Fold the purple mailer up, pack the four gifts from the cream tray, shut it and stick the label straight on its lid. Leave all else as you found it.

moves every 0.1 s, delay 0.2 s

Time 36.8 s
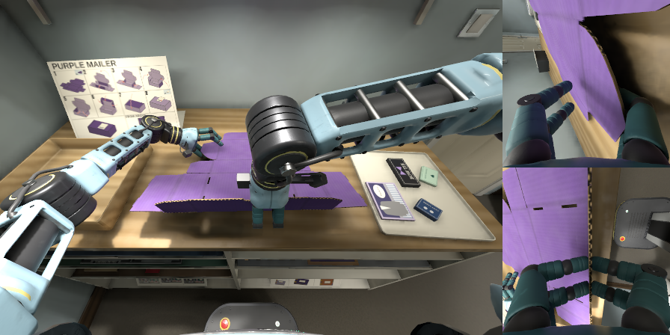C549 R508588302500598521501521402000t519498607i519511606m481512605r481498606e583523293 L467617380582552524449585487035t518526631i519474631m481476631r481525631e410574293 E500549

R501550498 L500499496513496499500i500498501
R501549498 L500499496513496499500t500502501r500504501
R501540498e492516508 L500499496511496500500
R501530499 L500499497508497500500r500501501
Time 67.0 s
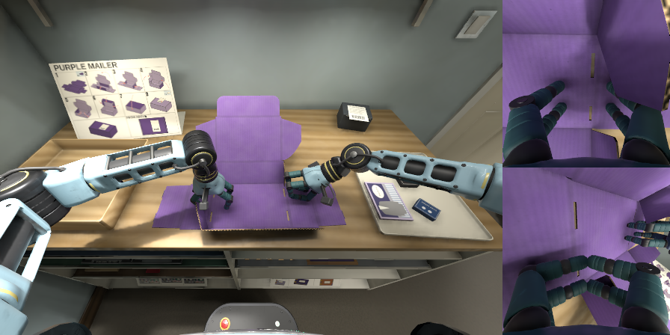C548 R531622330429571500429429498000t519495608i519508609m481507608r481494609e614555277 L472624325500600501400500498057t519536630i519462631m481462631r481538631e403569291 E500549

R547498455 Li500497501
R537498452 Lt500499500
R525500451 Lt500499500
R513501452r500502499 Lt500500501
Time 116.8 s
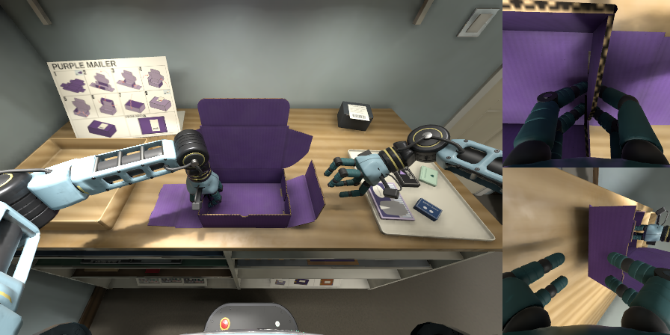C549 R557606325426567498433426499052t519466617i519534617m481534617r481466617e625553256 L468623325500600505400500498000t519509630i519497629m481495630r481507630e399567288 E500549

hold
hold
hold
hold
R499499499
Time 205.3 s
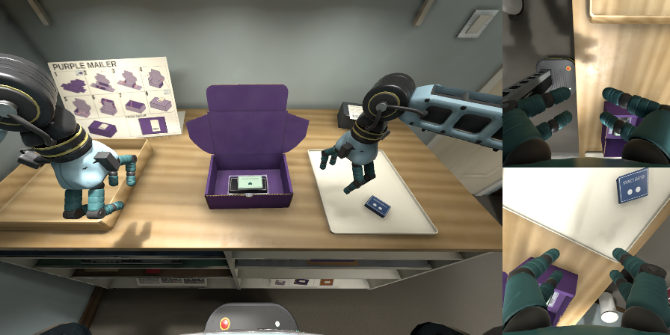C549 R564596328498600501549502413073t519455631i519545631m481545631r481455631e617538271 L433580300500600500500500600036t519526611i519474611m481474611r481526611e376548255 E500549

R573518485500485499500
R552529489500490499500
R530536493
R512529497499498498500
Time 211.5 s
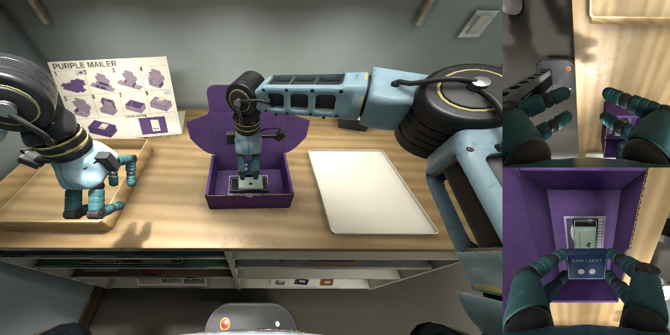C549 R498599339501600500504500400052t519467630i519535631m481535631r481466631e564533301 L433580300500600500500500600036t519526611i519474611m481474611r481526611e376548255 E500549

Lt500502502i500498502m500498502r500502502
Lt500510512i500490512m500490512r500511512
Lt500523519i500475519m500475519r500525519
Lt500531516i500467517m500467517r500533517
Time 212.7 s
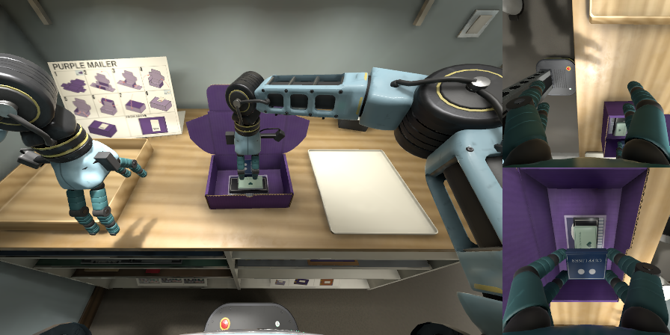C549 R498599339500600500504500400052t519467630i519535631m481535631r481466631e564533301 L433580300500600500500500600112t519566631i519434631m481434631r481566631e376548255 E500549

R501530500500500501500e497511503 Lt500489500i500511500m500510500r500489500
R501524500 Lt500489500i500511500m500511500r500488500
R501519499 Lt500489500i500511500m500511500r500488500
R502514499t500508499i500486498m500486498r500513498 Lt500489500i500511500m500510500r500489500
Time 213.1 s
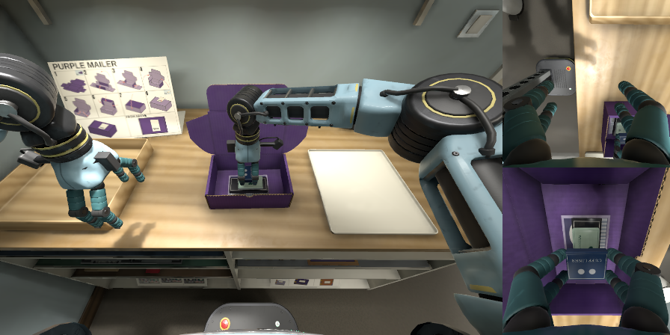C549 R498608339500600500504500400052t519467630i519535631m481535631r481466631e563536302 L433580300500600500500500600086t519551632i519448631m481447632r481551631e376548255 E500549

Rt500499500i500501500m500500501r500501500 Lt500489500i500511500m500511500r500488500
Rt500498500i500502500m500502500r500498500 Lt500489500i500511500m500511500r500488500
R501500499t500496500i500504500m500504500r500496500 Lt500488500i500512500m500511500r500488500
Rt500492500i500507500m500508499r500492500 Lt500488500i500512500m500512500r500488500
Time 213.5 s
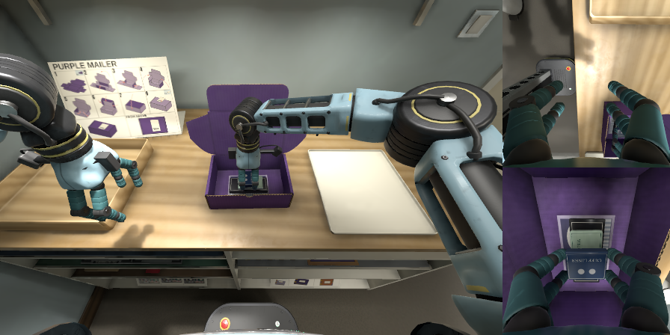C549 R498613339499600500504500400054t519466631i519536631m481536631r481466631e563539303 L433580300500600500500500600058t519536632i519462631m481460632r481537631e376548255 E500549

Rt500492500i500507500r500492500 Lt500494500i500511500m500513500r500494500
Rt500495500i500504500m500504500r500495500 Lt500495499i500506499m500506499r500494499
Li500502499r500498499
Lt500494498i500506498m500506498r500493498
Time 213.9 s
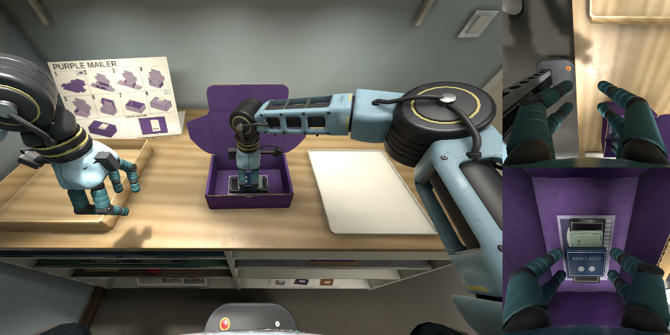C549 R498614339499600500504500400068t519458631i519542631m481542631r481459631e563539303 L433580300500600500500500600032t519523632i519475632m481474632r481524631e376548255 E500549

Lt500501500i500501500m500501500r500500501
Lt500498500i500505499m500506499r500495499
Lt500502501i500499501m500499501r500501501
Lt500497499i500504499m500504499r500496499
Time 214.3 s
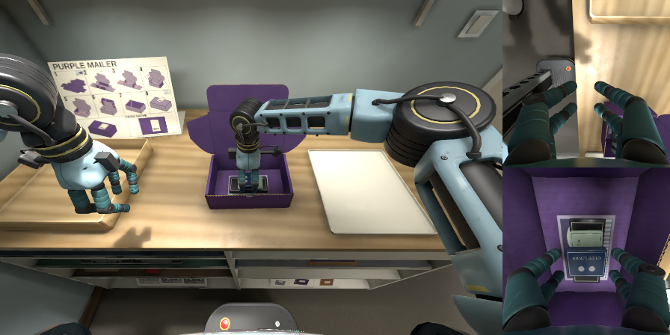C549 R498614339499600500504500400070t519457631i519543631m481544631r481457631e563539303 L433580300500600500500500600024t519520630i519480630m481479631r481520631e376548255 E500549

Lt500501501i500498501m500499501r500502501
hold
Lt500502501i500498501
Lr500501500
hold
L502499499
R502499499
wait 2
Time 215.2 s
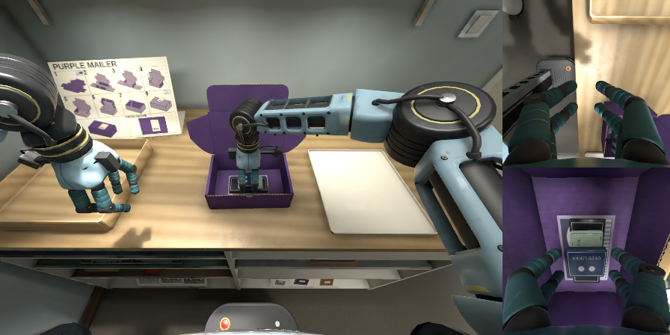C549 R498613339499600500504500400070t519457631i519543631m481544631r481457631e563539303 L433580300500600500500500600025t519521631i519480631m481479631r481521631e376548256 E500549

hold
hold
R501496498e499497500 L501495499e500495500
R501488498e499490500 L501488499e500487501
R501479499e499482500 L502479499e500480501
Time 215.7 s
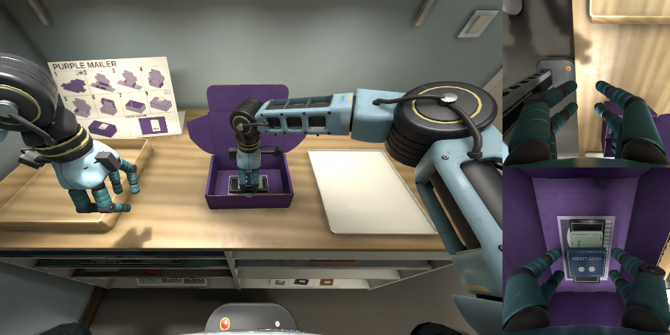C549 R498613339499600500504500400070t519457631i519543631m481544631r481457631e563539303 L433580300500600500500500600025t519521631i519479631m481479631r481521631e376548256 E500549

R501471499e499476500 L502471498e501476503
R501471499e499475500 L501470498e501475502
R501473499e499476500 L501472499e500476502
R501475499e499477500 L501475499e500476501
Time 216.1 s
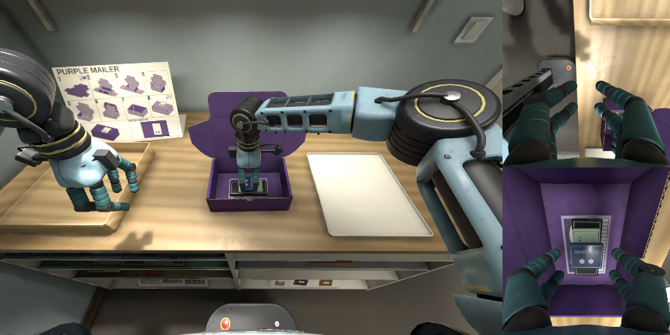C549 R498612339499600500504500400070t519457631i519543631m481543631r481457631e564538303 L433578300500600500500500600025t519521631i519479631m481479631r481521631e376547256 E500549

R501477499e499478501 L501477499e500477501
R501475499e499476501 L501475499e500475501
R501473498e499474501 L501473499e500473501
R501473499e499473500 L501473499e500472500
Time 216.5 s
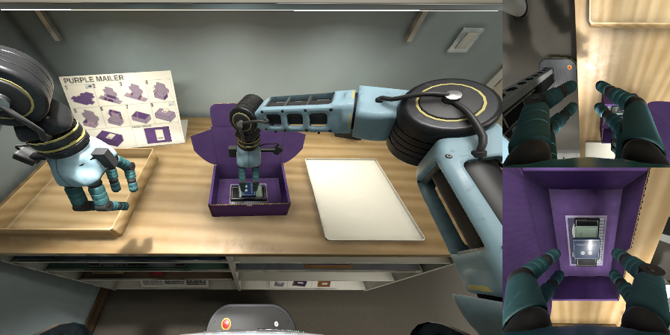C549 R498612339499600500504500400070t519457631i519543631m481543631r481457631e564538303 L433578300500600500500500600025t519521631i519479631m481479631r481521631e376548256 E500549

R501477499e498476501 L501478499e500474499
R501485499e498484501 L501486499e500482499
L501493499
hold
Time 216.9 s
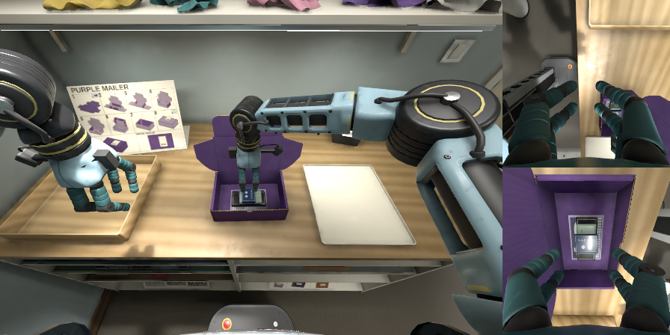C549 R498613339499600500504500400070t519457631i519543631m481543631r481457631e564539303 L433579300500600500500500600025t519521631i519479631m481479631r481521631e376549256 E500549

hold
R510501496501513502500t500503501i500498500m500498500r500503500 L507498516499499490500
R520504493501525504500t500513501i500488500m500488500r500512500 L513498533499499479500
R529507491502537506500r500512500 L519499551499498469500
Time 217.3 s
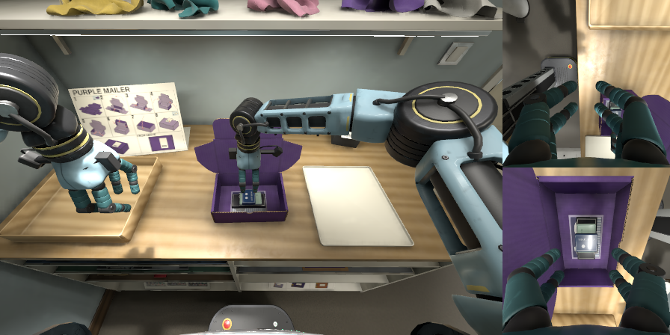C549 R499613339499600500500500400070t519457631i519543631m481543631r481458631e564538303 L434580302503600499500501600025t519521631i519479631m481479631r481521631e376548256 E500549

R533508489502544507500t500512500i500489500m500488500r500512500 L522499561499497464500
R535508488501548507500t500507500i500488500m500488500r500511500 L523500567499496461500
R535508487501549508500t500506500i500495500m500495500r500505500 L523500569499496459500
R536509487501549508500t500505500i500494500m500494500r500505500 L523501569500496458500
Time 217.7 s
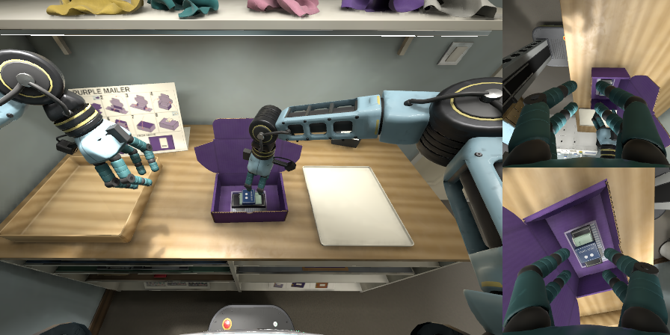C549 R509616336493600505454501411042t519472632i519530631m481530631r481471631e577536300 L441580320540591496499505600025t519521631i519479631m481479631r481521631e378550261 E500549

R536509487502550508500t500504499i500495499m500494499r500505499e535491483 L523501569500495458500
R536509487502550508500t500509497i500486496m500486496r500514496e530491483 L524502570500494459500
R535508487501549508500t500501500i500498500m500498500r500501500e529495483 L524503568500495460500
R531508488501544507500r500498501e529506485 L523503562500495463500
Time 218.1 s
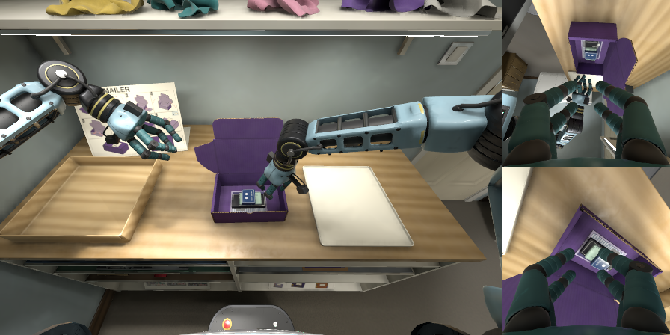C549 R519619333489599513417498445030t519477631i519524631m481523631r481477631e587534296 L449580341574567496499508600025t519521631i519479631m481479631r481521631e382555270 E500549

R526506490501537506500t500496501e527515487 L520502552500495468500
R517504493501524503500e519515492 L514501533500496479500
Re510509496 L507501516
R503500497500504500500m500501500
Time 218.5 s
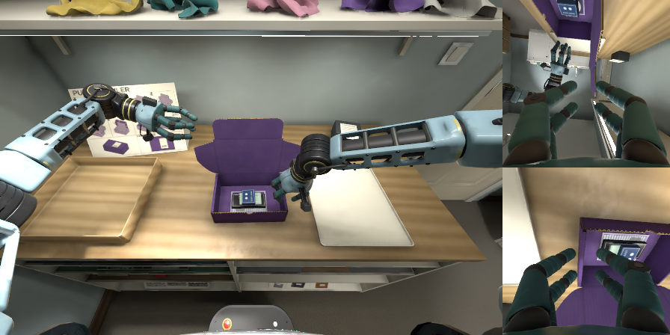C549 R529622329489597520401490494029t519477631i519522631m481522631r481478631e599536289 L457580362596529498498511599025t519521631i519479631m481479631r481521631e397565286 E500549

hold
L500499499
hold
R500505500t500502499i500496499m500496499r500503499 L506500499t500496499i500504499m500505499r500496499
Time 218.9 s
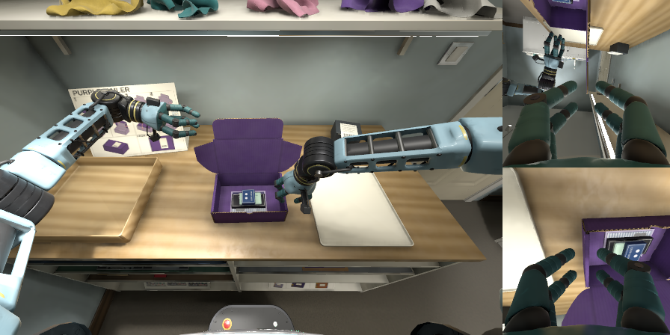C549 R530622329490597521401490498030t519477631i519523631m481523631r481477631e600537289 L457580364597526500497510599025t519521631i519479631m481479631r481521631e398566287 E500549

R499514502t500507498i500488497m500488497r500511497 L514502498501500500500t500490497i500514496m500514496r500487496
R498523504t500502500i500495499m500495499r500504499e495518508 L521505497t500496498i500506498m500506498r500495498
R498527505t500507498i500489496m500489496r500511496e496523508 L525506497502500500500t500491497i500514495m500514495r500487495
R498529505t500498501i500505501m500505501r500496501e495526508 L526506498t500503502i500495502m500495502r500504502
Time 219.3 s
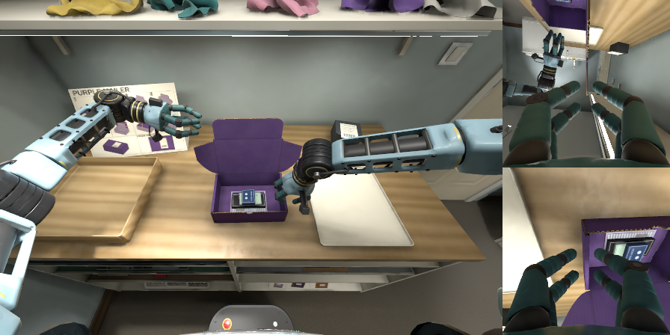C549 R530625330490597521401490497019t519481630i519516630m481517630r481483630e599538290 L460580364597526500497510599011t519514630i519487629m481487630r481514629e398566287 E500549

R498528505i500506502m500506502r500495502e497526506 L526505498502500500500
R498523504500500501500e498522504 L526505498502500500500
Re499515502 L525506497
Rt500504500i500496500m500496500r500504500 L520505497502500500500t500495500i500504501m500504501r500497501
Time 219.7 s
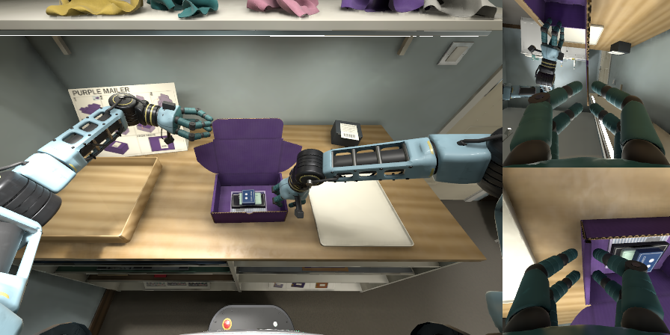C549 R529635332490597520401490497022t519480631i519518630m481518630r481482630e597546292 L469583363597526500497508600014t519516631i519485630m481486630r481515630e399568287 E500549

Ri500495500m500495500 L513502498i500504500m500505500
Rt500504500i500495500m500495500 Lt500495500i500505500m500505500r500496500
Rt500504500i500495500m500495500r500504500 Lt500495500i500505500m500506500r500495500
Rt500504500i500495500m500495500r500504500 Lt500495500i500505500m500505500r500495500
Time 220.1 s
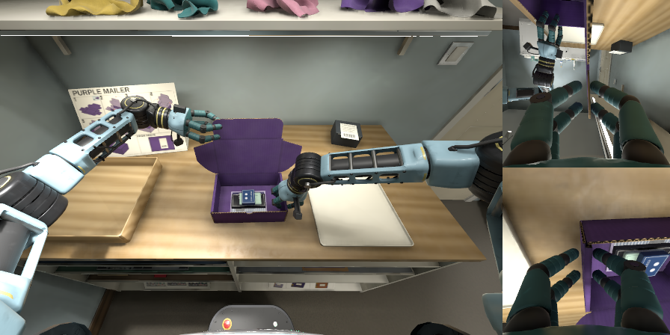C549 R529637332489597520401489497016t519483631i519515631m481516631r481484631e597550293 L475584363597526501498506600008t519511631i519487631m481488631r481513631e401569288 E500549

Rt500504500i500495500m500495500 L500499498t500495500i500505500m500505500r500495500
Rt500504500i500495500m500495500r500504500 Lt500495500i500505500m500505500r500495500
Rt500499500i500495500m500500499r500504500 Lt500498499i500502499m500502499r500498499
Rt500505498i500492496m500492496r500507497 Lt500488493i500518490m500518490r500483491
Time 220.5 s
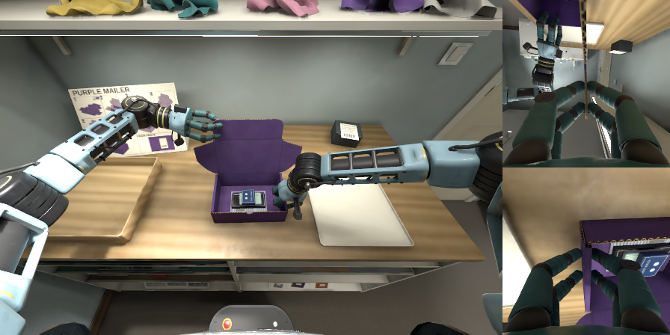C549 R529637332489597520401489497008t519487631i519511631m481512631r481487631e597550293 L475584363597526501498506600000t519507632i519491632m481492632r481509631e401569288 E500549

Rt500516493i500476487m500476487r500523488 Lt500478486i500532478m500532477r500469479
Rt500525485i500464473m500463474r500535475 Lt500472480i500540467m500539466r500461468
Rt500527483i500461469m500461470r500538471 Lt500473481i500539468m500538468r500462469
Rt500526484r500537472 L500499496506499500500t500474482
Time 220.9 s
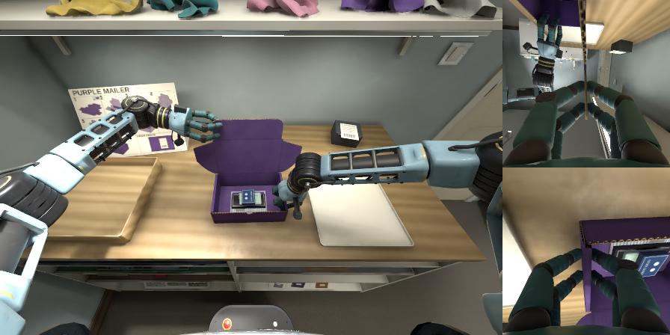C549 R528637332489597520401489497003t519489630i519509631m481510630r481490630e597550292 L475584363597526501498506600000t519505630i519493631m481494630r481507630e401569288 E500549

L500499493516499501500r500463470
L500500489526500501500
L500502487533500501500
L500503486536500501500
L500505486537500501500e484509480
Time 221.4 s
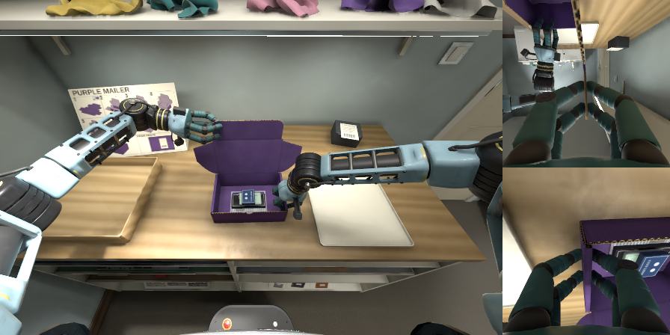C549 R529637332489597520401489497003t519490630i519509631m481509630r481491630e597550292 L475584362597526505497492600000t519505630i519493631m481495630r481507630e398570285 E500549

L500507487538500502500
L500508488538500502500
R501500499 L500510489538500502500
L500511490538500502500
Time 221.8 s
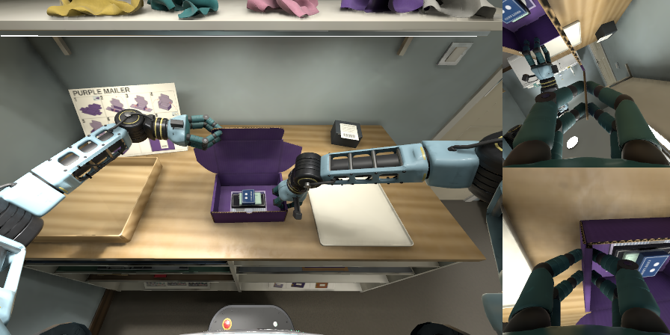C549 R528637332489597520401489497002t519490629i519509631m481509630r481491630e597550293 L475586357596522517497447585000t519505630i519493631m481495630r481507630e391574277 E500549

L500512492538500502500
L500513492538500501500
L500514494538500501500
L500514495538500501500
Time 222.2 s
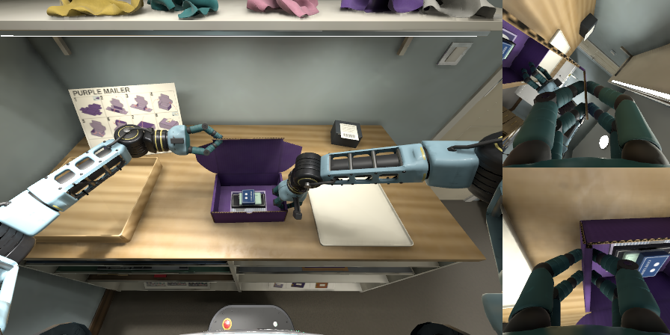C549 R529637332489597520401489497002t519490629i519509631m481509630r481491630e597550293 L475588355596515524498419559000t519505630i519493631m481495630r481507630e389579272 E500549

L500514496538500502500
L500515497538499501500
L500514499537499501500t500475483m500537470r500462469
L500513500535499501500
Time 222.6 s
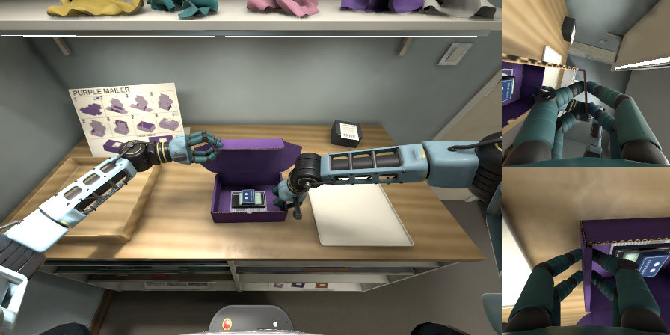C549 R529637332489597520401489497002t519490629i519509631m481509630r481491630e597550293 L475592353596505528499402519000t519505630i519493631m481495630r481507630e391587268 E500549

L500510500527500501500
L500506500516500501500
hold
L500501499
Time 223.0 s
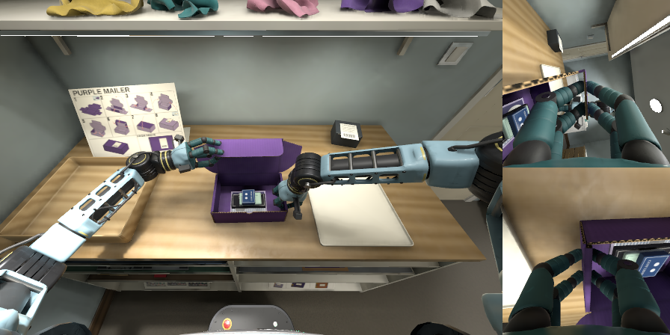C549 R529637332489597520401489497003t519490630i519509631m481509630r481491630e597550293 L475596353596494528501403476000t519505630i519493631m481495630r481507630e397596265 E500549

L500500499501499500500
hold
L500500499
L500499499499500500500
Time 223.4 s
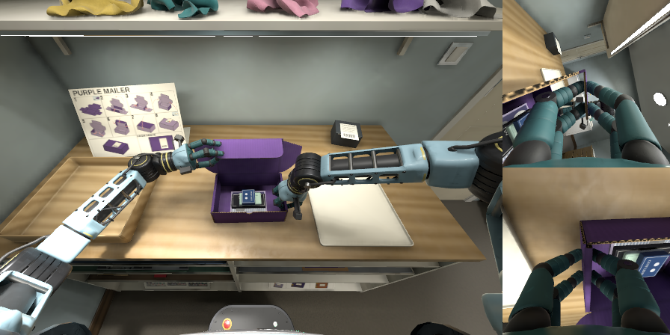C549 R529637332489597520401489497003t519490630i519509631m481509630r481491630e597550293 L475597353596493527501404473000t519505630i519493631m481495630r481507630e398597265 E500549

L500496499490500500500
Rt500524485i500461468 L500493498480500499500
L500490498473500499500
Rt500519490i500469478m500469480r500529481 L500489498469500499500t500481488i500532477m500530479r500469478
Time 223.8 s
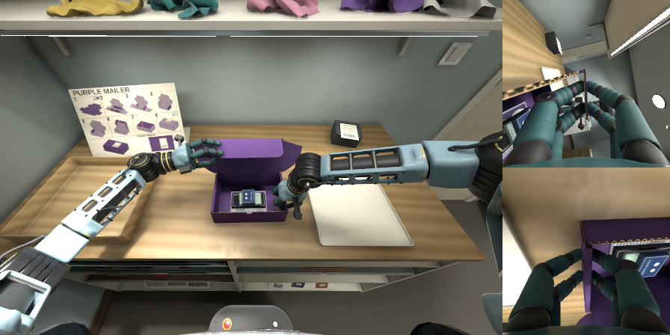C549 R529637332489597520401489497003t519490629i519509631m481509630r481491630e597550293 L475596353596495528501402479000t519505630i519493631m481495630r481507630e397596265 E500549

Rt500507497i500488494m500488495r500511495 L500488499468500499500t500493496i500512494m500511494r500488494
Rt500499500i500501500m500501500r500499500 L499488501467499499500t500501500i500499500m500499500r500501500
Rt500497500i500503500m500503500r500497500 L499488502467499499500t500502500i500496500m500497500r500503500
Rt500495500i500505500m500505500r500495500 L500488503468500500500t500504500i500494500m500494500r500505500
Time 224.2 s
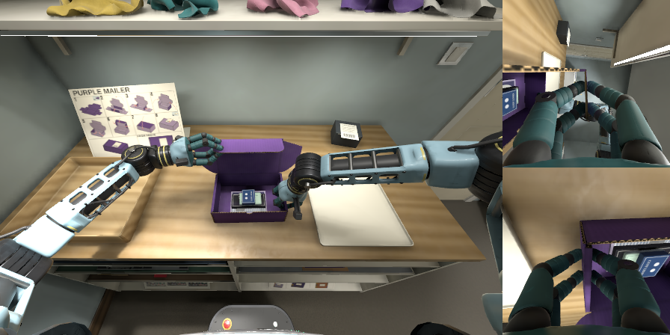C549 R529637332489597520401489497005t519489630i519510631m481511631r481489630e597550293 L475592353596505528499402520000t519507630i519492631m481493631r481508631e392588267 E500549

Rt500491501i500510500m500509500r500492501 L500489503469500500500t500513500i500487500m500486500r500513500
Rt500494501i500509500m500508500 L500490503471500500500t500515500i500489500m500488500r500514500e498479514
Ri500506500m500505500 L500492502480500500500t500509500i500493500r500509500e499485510
R501496498r500497500 L497495500489500500500t500502500m500497500r500502500e499491505
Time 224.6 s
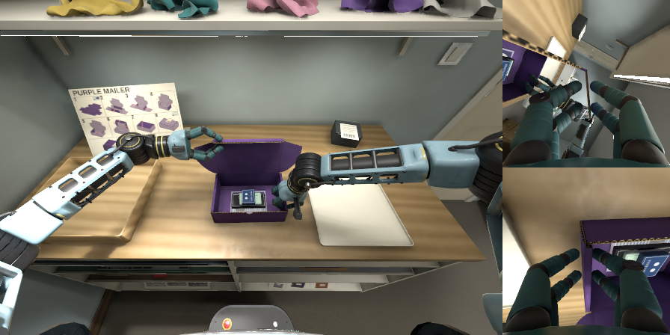C549 R529637332489597520401489497022t519481631i519518631m481519631r481482631e597550293 L475589354596514524498416554021t519519631i519482631m481483631r481519631e390580271 E500549

R502481495t500499500 L484495495r500498500e493494495
R505464493500498499500 L469493491498499501500e487491487
R511451495498491497500 L459490489493497505500e481481483
R519445499496482495500 L459489489485495511500
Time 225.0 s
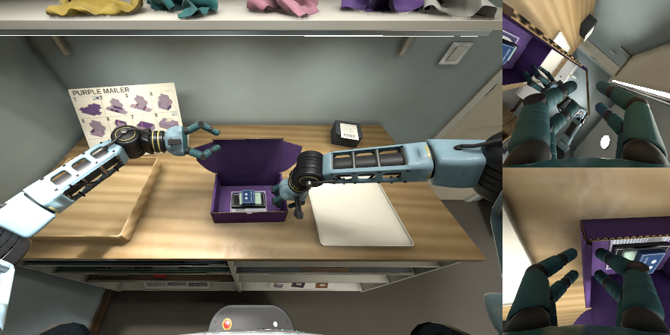C549 R529634331489597520401489497025t519480631i519521631m481520631r481480631e598549292 L472588354596516523498422562025t519521631i519479631m481480631r481521631e389578271 E500549

R528445508493470492500 L465489492475491517500
R534447516491459490500 L473489495467489523500
R535451525489452490500 L477489497463487526500
R531456531490449491500 L479490499461486528500
